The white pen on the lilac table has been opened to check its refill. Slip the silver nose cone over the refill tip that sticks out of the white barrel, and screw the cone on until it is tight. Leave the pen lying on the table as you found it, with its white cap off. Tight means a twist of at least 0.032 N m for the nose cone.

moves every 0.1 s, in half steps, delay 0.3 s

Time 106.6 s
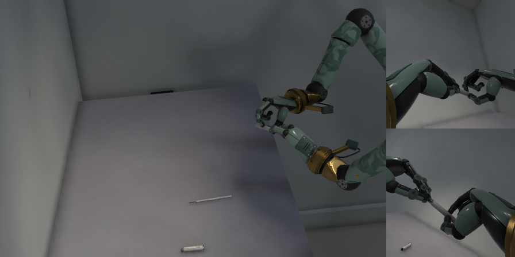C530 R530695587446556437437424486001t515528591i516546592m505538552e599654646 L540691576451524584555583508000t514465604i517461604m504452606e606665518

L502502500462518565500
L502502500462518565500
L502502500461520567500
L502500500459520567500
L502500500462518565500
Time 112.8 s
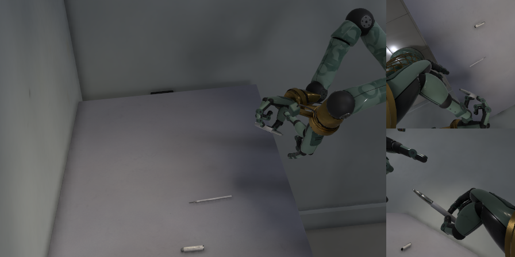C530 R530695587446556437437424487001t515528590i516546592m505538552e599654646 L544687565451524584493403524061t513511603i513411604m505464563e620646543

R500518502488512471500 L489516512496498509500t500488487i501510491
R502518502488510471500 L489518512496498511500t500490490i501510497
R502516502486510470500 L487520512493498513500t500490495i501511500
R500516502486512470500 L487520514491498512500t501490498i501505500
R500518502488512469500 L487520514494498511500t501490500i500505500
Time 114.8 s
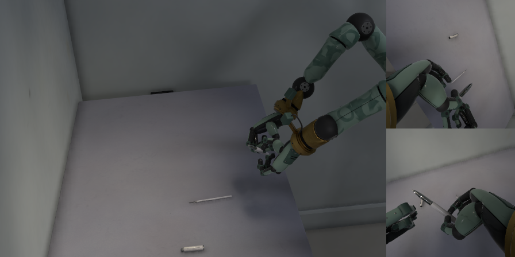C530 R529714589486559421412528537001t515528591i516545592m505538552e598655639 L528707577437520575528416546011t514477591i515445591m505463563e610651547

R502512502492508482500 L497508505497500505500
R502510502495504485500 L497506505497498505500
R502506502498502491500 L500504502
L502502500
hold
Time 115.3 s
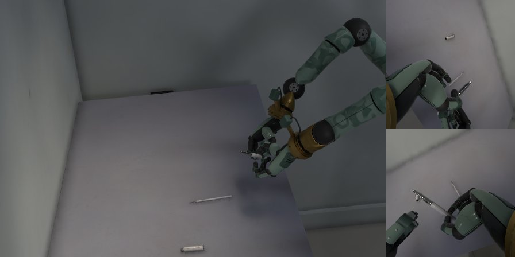C530 R529718589492552415425553540001t515528591i516545592m505538552e595657636 L525709579436519574532419549011t514477591i515445591m505463563e607654545

hold
L491506514504496499500
Rt500506497i502492494 L478512528506492499500
R502500500 L478510528
L485506521502498500500
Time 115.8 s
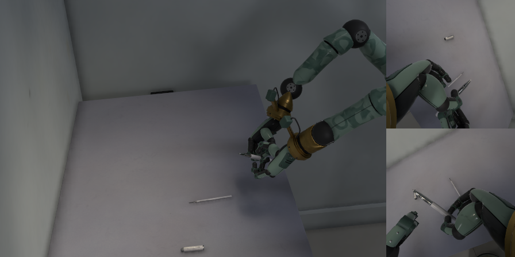C530 R529719590493552415427556540001t515528591i516546592m505538552e595657636 L524710580434519573533420550011t514477591i515445591m505463563e606654545

L496502511502500500500
hold
Ri499493496
hold
hold
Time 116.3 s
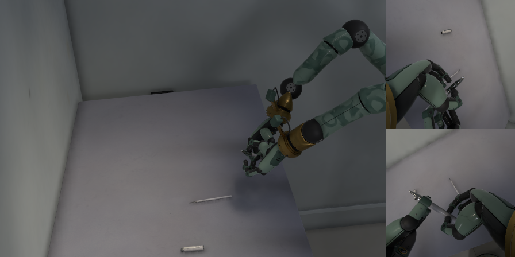C530 R528719590493552415427556540001t514528590i518545591m505538552e595657636 L520712586432517572531418548011t514477591i515445591m505463563e603658552

hold
L502500498
L503500496
hold
hold
hold
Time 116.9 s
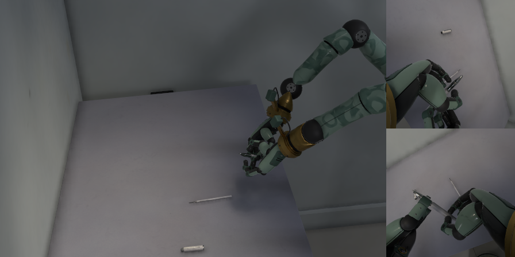C530 R528719590493552415427556540001t514528590i516545592m505538552e595657636 L520712585432517572531418548011t514477591i515445591m505463563e602658552

L504500499
Lt500496500i500503501
Lt500495500i500504501
Li500505501
Li501505500
Li501506500
Lt500499500i501506500
Lt500503500i500506500
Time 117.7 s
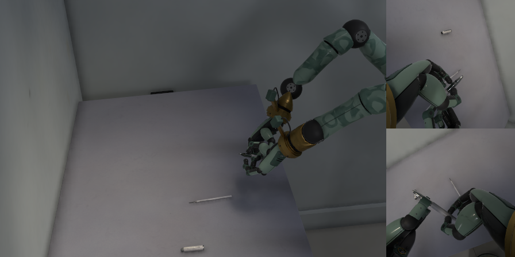C530 R528719590493552415427556540001t514528590i516545592m505538552e595657636 L520712585432517572531418548004t514473591i515449592m505463563e602658552

Lt500501499i500501499
Lt501497498i501503497m500500499
Lt501492496i501504496m500500497
Lt501491496i501506496
Lt501493497m500500497
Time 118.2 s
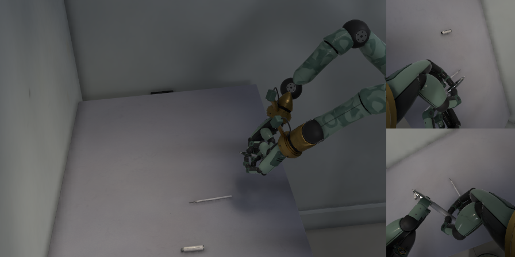C530 R528719590493552415427556540001t514528590i516545592m505538552e595657636 L520712585432517572531418548003t514474591i516454592m505463563e602658552

Lt501493498i501507497m500500497
hold
Lm500500497
Rt501509497i502491494 Lt501491496i502509495
Rt502514494i503487490m500500501 Lt502486492i503513491m500500497
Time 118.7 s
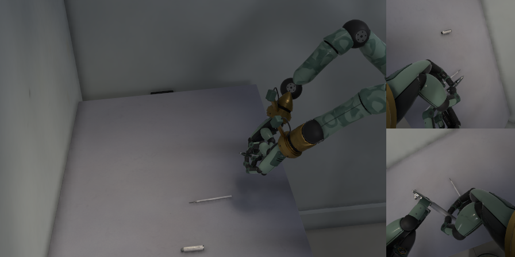C530 R528719590493552415427556540001t514528590i516545592m505538552e595657636 L520712585432517572531418548000t515471590i516455591m505463558e602658552

Rt502516492i503485488 Lt502485492i503514490
L504502499505504503500t502484492i503515490m500500498
Rt502516492i503484488 L504504499512510509500m500499498
Ri503484488m500500499 L502504498518516514500
L502502498523520517500t502484491i503515489
L502500498525520519500
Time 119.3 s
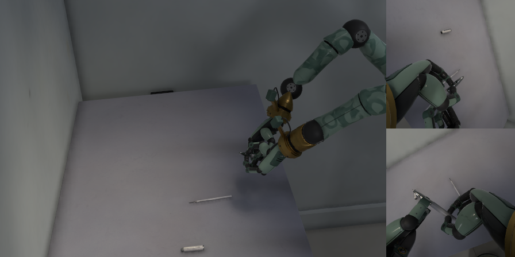C530 R529719590493552415427556540000t514529590i516545592m505538553e595657636 L520712586433515573532418547000t515470590i516455592m506463554e602658549

L502500498524520521500
L502502498526522522500e488614432
L502502498526522522500
L502502498525520519500
L502502500525520519500
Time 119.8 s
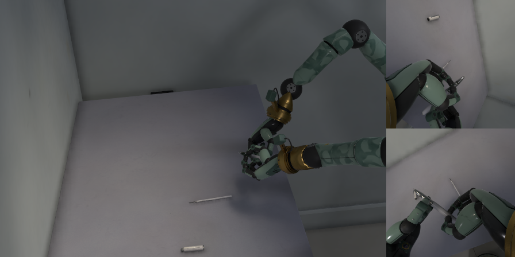C530 R528719589493552415427556540000t514529591i516546592m505538552e595657636 L520712586446489584552417522000t515470590i516456592m506462553e595678522

L502500502524522521500
L502502500524522521500
L502502500525520519500e491548525
L502500502525520519500
L502498502521516517500
